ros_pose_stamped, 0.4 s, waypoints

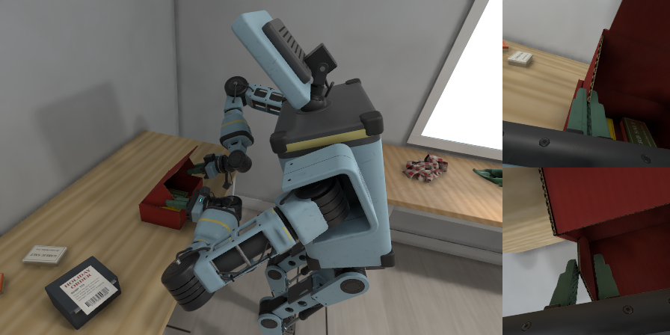R 490 -95 119, 91 -5 -41, 7 100 3, 22. L 490 93 108, 100 4 -9, 4 -100 5, 2. Base. Camera 159 728 716, 10 -84 -54, -98 -19 11
right_pose: {position: {x: 0.4903, y: -0.0948, z: 0.1193}, orientation: {x: 0.037, y: 0.840, z: -0.007, w: 0.541}}
right_gripper: {position: 0.0221}
left_pose: {position: {x: 0.4903, y: 0.0934, z: 0.1076}, orientation: {x: 0.736, y: 0.030, z: 0.676, w: 0.003}}
left_gripper: {position: 0.0021}
base: {forward: 0.0000, left: 0.0000, turn_left: 0.000}

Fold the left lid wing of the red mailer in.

right_pose: {position: {x: 0.4668, y: -0.1001, z: 0.1354}, orientation: {x: 0.000, y: 0.853, z: -0.006, w: 0.523}}
right_gripper: {position: 0.0261}
left_pose: {position: {x: 0.4901, y: 0.0931, z: 0.1074}, orientation: {x: 0.737, y: 0.031, z: 0.676, w: 0.003}}
left_gripper: {position: 0.0002}
